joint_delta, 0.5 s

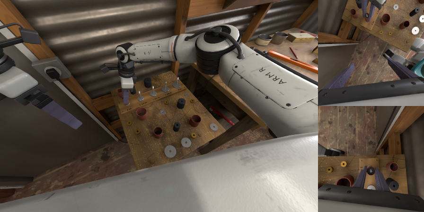R joints 92 -5 -113 51 -62 62 -46, 541 91 817, -2 27 -96, 100 8 0, 29. L joints 99 60 -80 121 -76 103 -157, 370 250 989, 0 0 -100, -64 -77 0, 128. Torso joints 318. Base. Head -12 55. Camera 141 -15 1277, 56 -12 -82, -21 -98 0

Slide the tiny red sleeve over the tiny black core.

R495501500500498495498511 E499500
